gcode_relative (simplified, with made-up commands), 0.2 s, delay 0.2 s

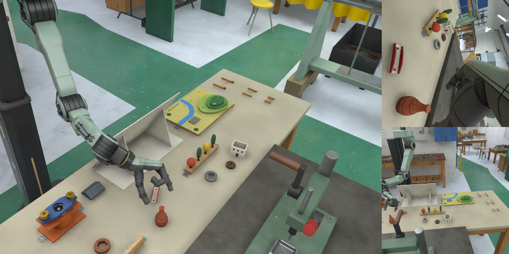R 133 -738 142, -1 -64 -76, 100 -2 0, 56, tips 19 5 149, 19 108 150, 8 52 89, -13 48 79. Base. Camera -378 -1410 1121, 54 57 -62, 76 -64 8

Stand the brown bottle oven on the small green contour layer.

G91 G1 X-0.7 Y-0.7 Z-12.2 A0.0 B0.0 C0.0 S52.0
M100 (thumb) -0.1 4.5 0.0
M100 (index) 0.0 -4.0 0.0
